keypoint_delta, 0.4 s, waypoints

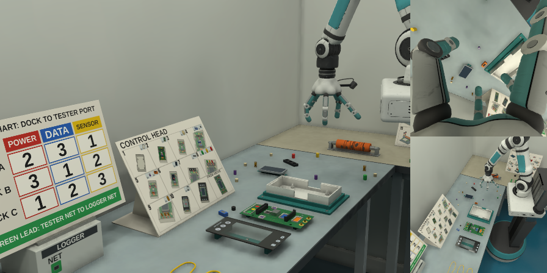R 434 376 1703, 1 100 0, -79 1 -61, 108, tips 0 -67 147, 113 -37 129, 35 48 147, -36 49 147, -113 -37 129. Base. Camera 616, -1 25 97, 100 3 0

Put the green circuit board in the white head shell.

R439500419495501457501499540t500513500i500500500m493491500r507491500l500500500
